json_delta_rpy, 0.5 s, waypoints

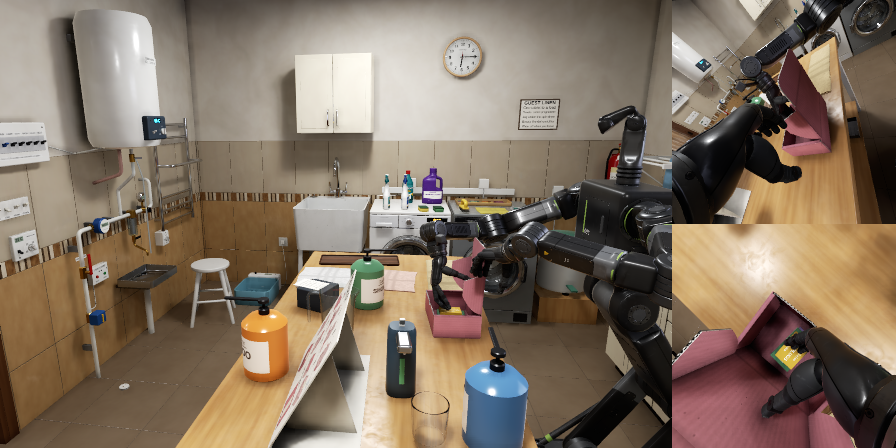R 468 0 969, -76 19 -62, 65 26 -71, 96, tips 15 -13 123, 21 104 125, 3 107 125, -12 105 121, -28 104 102. L 411 178 1081, 11 -23 -97, -38 89 -26, 66, tips 15 -6 125, 21 -87 126, 4 -87 125, -13 -88 121, -28 -89 109. Base. Camera 742 1427 1537, 9 -97 -23, -100 -9 -1

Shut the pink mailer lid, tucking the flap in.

{"right": {"position": {"x": -3.5, "y": -3.2, "z": -14.4}, "rotation": {"roll": -0.3, "pitch": 2.4, "yaw": -0.2}, "thumb": {"thumb_x": 0.8, "thumb_y": 0.7, "thumb_z": -0.1}, "index": {"index_x": 0.1, "index_y": 1.9, "index_z": -0.3}, "middle": {"middle_x": -2.1, "middle_y": 3.9, "middle_z": -1.0}, "ring": {"ring_x": -8.2, "ring_y": 30.5, "ring_z": -15.6}, "little": {"little_x": 0.0, "little_y": 0.1, "little_z": -0.1}}, "left": {"position": {"x": -76.4, "y": -32.8, "z": 69.9}, "rotation": {"roll": 7.4, "pitch": 9.3, "yaw": 16.6}, "thumb": {"thumb_x": -0.1, "thumb_y": -0.1, "thumb_z": 0.0}, "index": {"index_x": 0.1, "index_y": -0.1, "index_z": -0.4}, "middle": {"middle_x": 0.0, "middle_y": 0.2, "middle_z": 0.0}, "ring": {"ring_x": 0.4, "ring_y": -0.3, "ring_z": 0.0}, "little": {"little_x": -0.4, "little_y": -1.0, "little_z": 0.1}}}
